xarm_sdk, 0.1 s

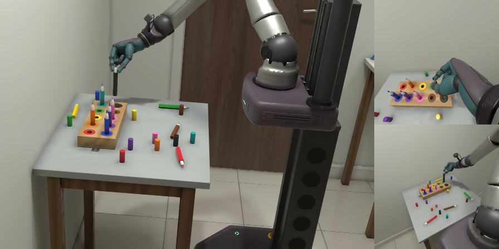R 589 -126 189, 19 66 -72, 97 -26 2, 0, tips 15 36 124, 16 58 125, 6 44 67, -10 42 59, -21 40 54. Base. Camera 344 1515 790, -1 -90 -44, -100 -3 8
arm.set_servo_cartesian([588.5, -126.2, 189.0, 178.3, -43.6, 76.1])
arm.set_gripper_position(2)
arm.move_thumb(15.3, 35.6, 124.0)
arm.move_index(16.3, 58.0, 125.4)
arm.move_middle(6.5, 43.7, 66.9)
arm.move_ring(-10.3, 41.6, 59.2)
arm.move_little(-21.3, 40.4, 53.8)
base.move(0.0, 0.0, 0.0)

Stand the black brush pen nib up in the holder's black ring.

arm.set_servo_cartesian([585.5, -139.4, 175.4, 179.5, -43.5, 75.3])
arm.move_thumb(15.9, 39.5, 122.9)
arm.move_index(16.8, 53.7, 123.8)
arm.move_middle(6.5, 43.7, 66.7)
arm.move_ring(-10.5, 41.6, 58.5)
arm.move_little(-20.8, 40.4, 53.6)
base.move(-0.1, 0.1, 0.0)
